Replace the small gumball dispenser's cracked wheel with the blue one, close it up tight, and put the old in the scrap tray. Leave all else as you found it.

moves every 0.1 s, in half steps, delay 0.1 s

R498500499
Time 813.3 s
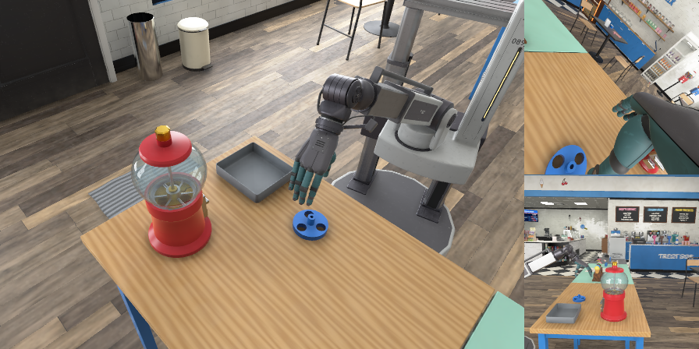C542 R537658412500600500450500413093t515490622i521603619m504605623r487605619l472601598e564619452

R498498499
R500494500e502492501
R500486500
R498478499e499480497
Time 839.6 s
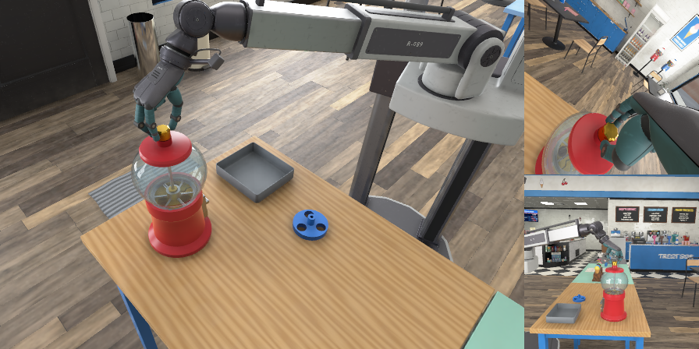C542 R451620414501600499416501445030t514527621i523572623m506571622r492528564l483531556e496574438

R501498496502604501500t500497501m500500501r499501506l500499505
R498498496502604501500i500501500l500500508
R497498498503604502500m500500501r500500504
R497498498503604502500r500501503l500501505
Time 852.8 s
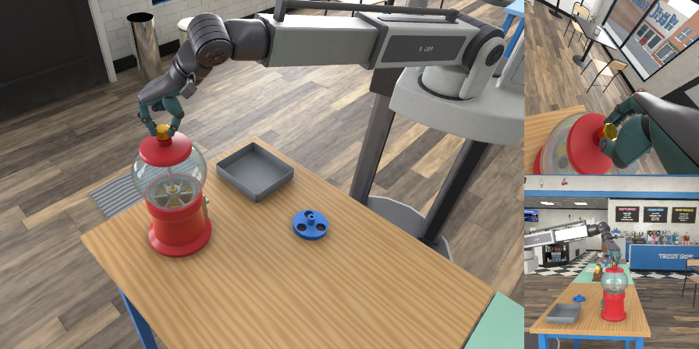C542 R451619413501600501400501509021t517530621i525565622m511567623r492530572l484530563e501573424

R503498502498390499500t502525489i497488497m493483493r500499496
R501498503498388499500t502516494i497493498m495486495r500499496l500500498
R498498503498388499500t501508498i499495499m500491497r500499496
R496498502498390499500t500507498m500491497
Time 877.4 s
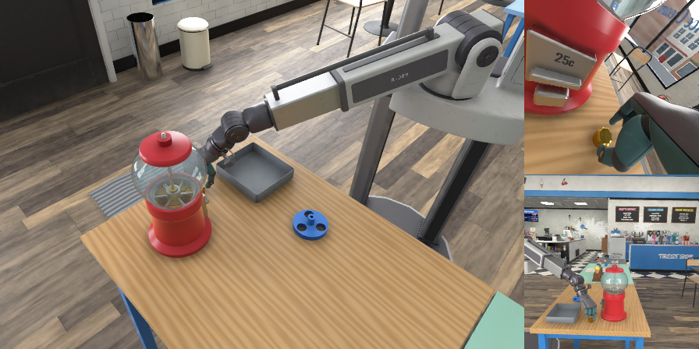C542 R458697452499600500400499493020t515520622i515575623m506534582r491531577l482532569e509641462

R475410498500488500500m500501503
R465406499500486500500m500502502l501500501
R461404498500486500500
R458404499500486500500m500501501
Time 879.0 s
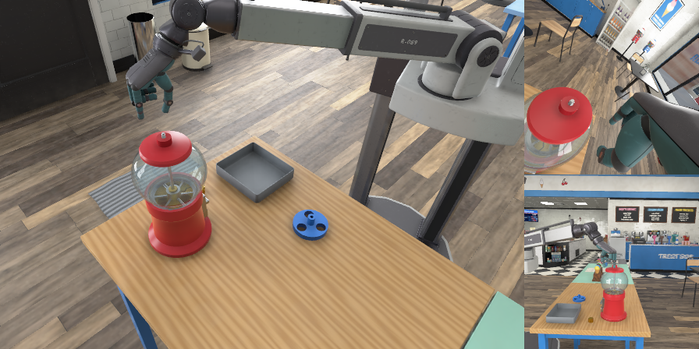C542 R442620431500600500414500448023t515519622i515576623m506537587r491532578l482532570e487575455

R539468418500486500500
R533478435497490501500
R522486455498494499500
R510492478500496500500
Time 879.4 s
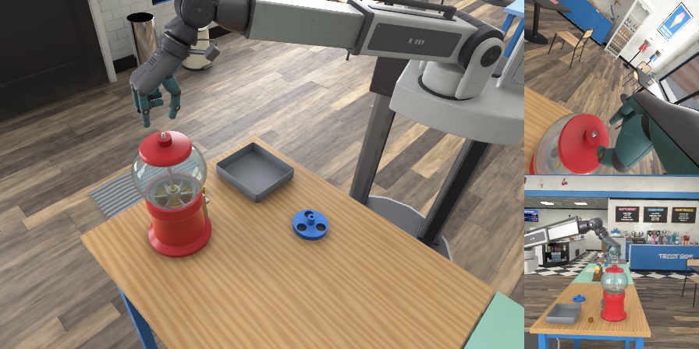C542 R450613414500600500419500441023t515519622i515576623m506537587r491532578l482532570e493568441

hold
hold
hold
hold
hold
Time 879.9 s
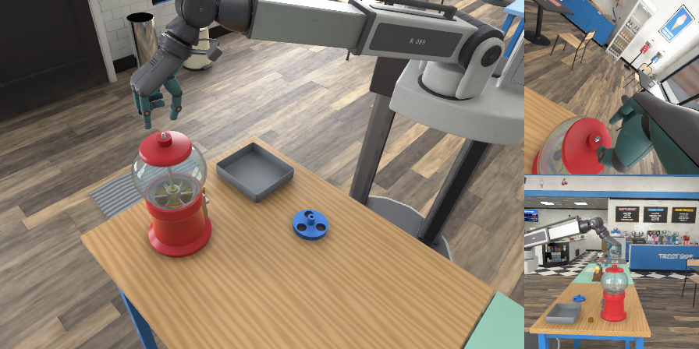C542 R450613413500600500420500440023t515519622i515576623m506537587r491532578l482532570e493568440

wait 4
R501524498
R501548498t500502500i500491500
R499554497t500506500i500487499
R499546497t500509500i501486499
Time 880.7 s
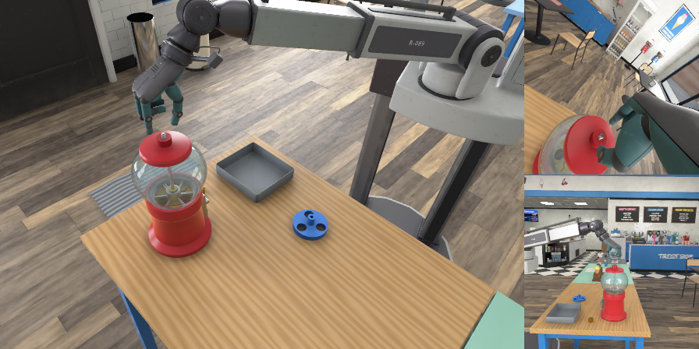C542 R450620413500600500420500440019t515520622i515571623m506537587r491532578l482532570e494575440

R501528498t500511500i501494499
Rt500505500i500499500
Rt501504498i501493499m500499499r500499498
Rt502509496i502487497m500498496r500499496l501500497
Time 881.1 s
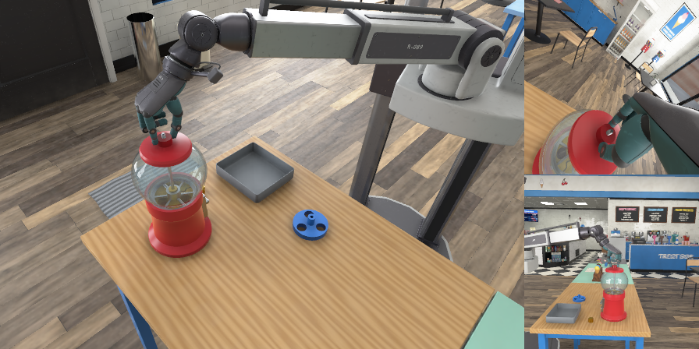C542 R450624413500600500420500440012t514525623i515567623m506537587r491532578l482532570e494578440

Rt502512495i503483496l502499496
Rt502512496m500498496r500499496
Ri502485497m500498496r500499496l502499496
Rm500498496r500499496l501499496
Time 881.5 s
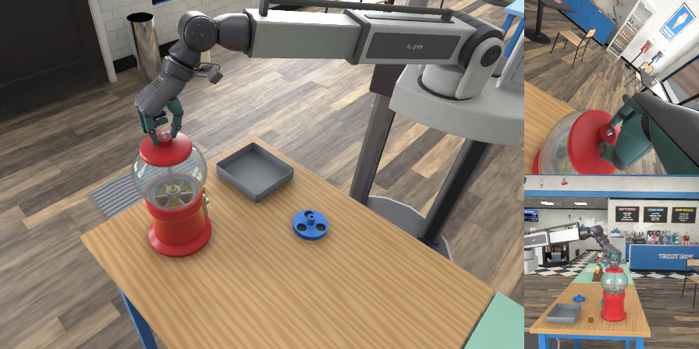C542 R450625413500600500420500440010t514525621i516566623m506534582r492530574l483531565e494578441

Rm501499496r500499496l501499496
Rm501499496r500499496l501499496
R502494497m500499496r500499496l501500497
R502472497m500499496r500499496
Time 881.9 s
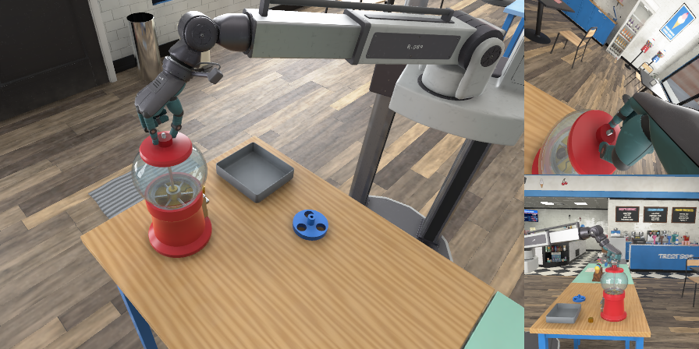C542 R450625413499600500420500440009t514525621i515565623m507533578r492529570l484530561e494578441

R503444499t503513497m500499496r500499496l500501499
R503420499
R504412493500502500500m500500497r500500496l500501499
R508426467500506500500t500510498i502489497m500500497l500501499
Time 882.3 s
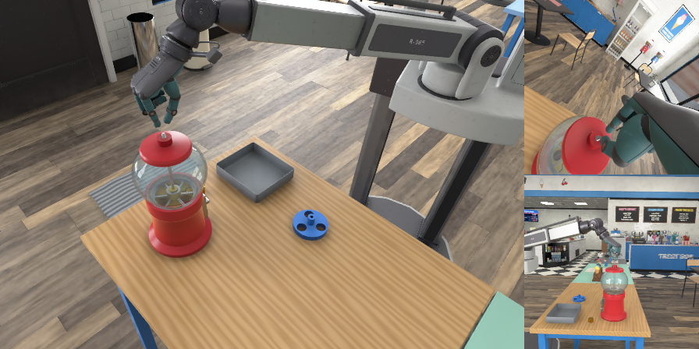C542 R450612413500600500420500440000t517535619i517553620m507532573r492528567l483530558e494569440

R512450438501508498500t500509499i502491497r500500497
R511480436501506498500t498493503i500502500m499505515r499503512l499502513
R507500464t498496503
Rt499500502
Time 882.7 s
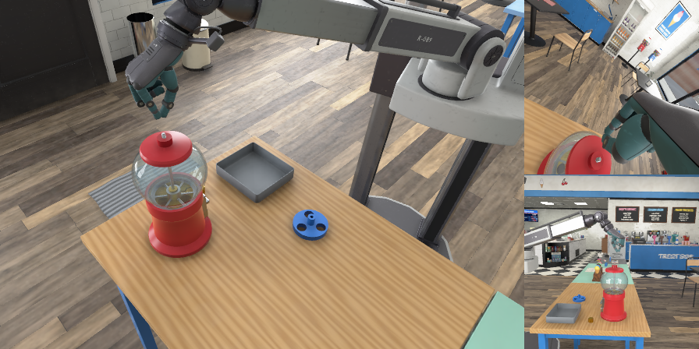C542 R452603403500600500417500444000t516536621i518551620m506533579r492529572l483531564e495559431

Rt500504501l500501504
R499504502t500503500i499506502m500500501
R497514512500498500500t500497500i498509502
R494526527500496500500t500493500i498511502
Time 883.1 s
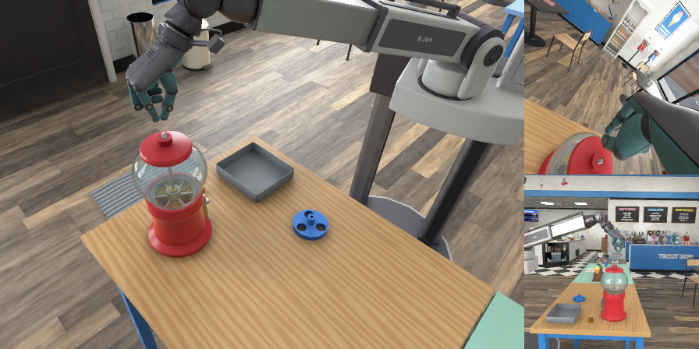C542 R452604404500600500417500444000t515537622i517557621m506536587r491531578l482532570e495560431

R492536538500496500500t500490500i498511502
R493536541500496500500t500489500i499511501
R492530533500496500500t500488500i500511501
R495522523500496500500t500491500i500509500
